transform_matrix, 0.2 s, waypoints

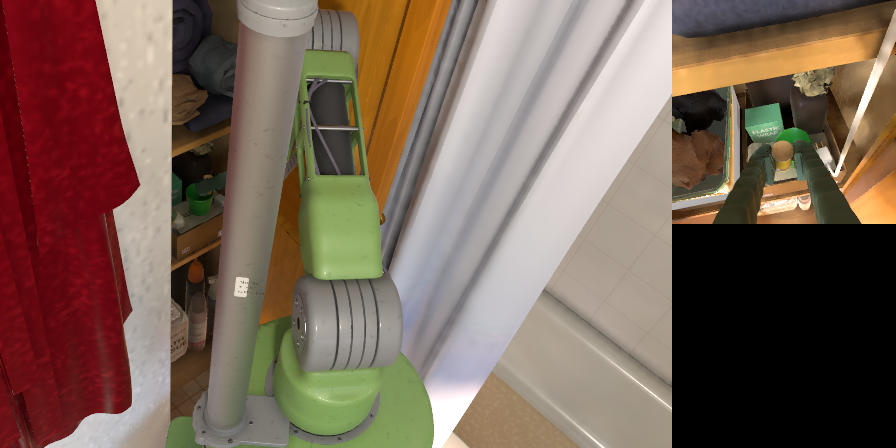R 746 239 811, 49 45 -75, 67 -74 -1, 24. Camera -445 142 1930, 70 -13 -70, 0 -98 18
matrix: 0.564 0.668 0.486 0.746 0.493 -0.744 0.451 0.239 0.663 -0.014 -0.749 0.811; gripper: 0.024

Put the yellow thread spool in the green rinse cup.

matrix: 0.596 0.645 0.478 0.776 0.497 -0.764 0.411 0.252 0.630 -0.007 -0.776 0.780; gripper: 0.018
